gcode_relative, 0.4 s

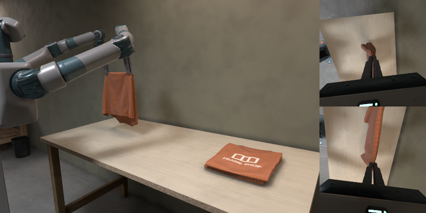R 701 -176 440, 18 0 -98, 98 0 18, 6. L 701 55 439, 18 0 -98, 98 -1 18, 4. Base. Camera -353 -1293 503, 76 62 -19, 63 -78 -3

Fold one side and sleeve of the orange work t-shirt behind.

T1 G91 G1 X-12.9 Y5.8 Z-1.0 A0.5 B0.7 C-3.2 S4.6
T2 G91 G1 X1.5 Y5.3 Z-0.7 A0.5 B0.6 C-3.2 S1.4
